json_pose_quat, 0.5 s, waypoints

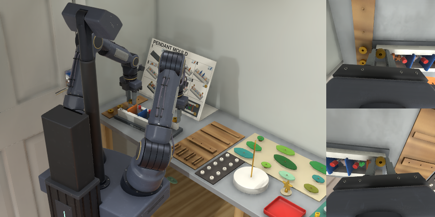R 488 -28 66, 0 0 -100, 10 -99 0, 27. L 513 241 65, 1 0 -100, -15 -99 0, 27. Camera -1077 -991 1236, 71 47 -52, 55 -84 0
{"right": {"position": [0.488, -0.028, 0.066], "rotation": [0.000, -0.999, -0.052, -0.001], "gripper": 0.027}, "left": {"position": [0.513, 0.241, 0.065], "rotation": [0.001, -0.997, 0.077, -0.003], "gripper": 0.027}}

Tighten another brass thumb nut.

{"right": {"position": [0.489, -0.027, 0.065], "rotation": [0.000, -0.876, 0.481, 0.001], "gripper": 0.018}, "left": {"position": [0.512, 0.241, 0.065], "rotation": [-0.001, -0.788, 0.616, -0.002], "gripper": 0.018}}
